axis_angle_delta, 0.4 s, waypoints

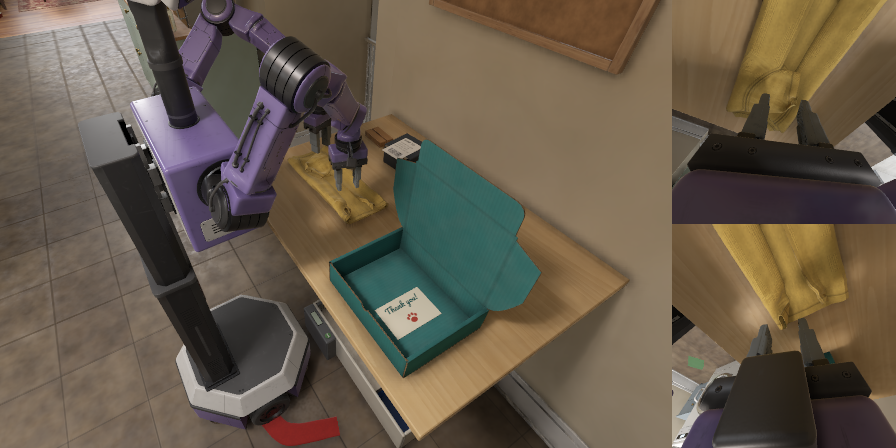R 402 -141 116, 1 0 -100, 95 -30 0, 40. L 436 63 117, 0 0 -100, -95 -32 0, 40. Base. Camera -69 -839 795, 37 60 -71, 85 -53 0

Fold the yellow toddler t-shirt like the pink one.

right position: -1.2 -0.5 -0.6; rotation: 0.00 0.00 -1.00 18.8
left position: 2.5 -3.6 0.0; rotation: -0.02 -0.01 1.00 17.5
base: 0.0 0.0 0.0
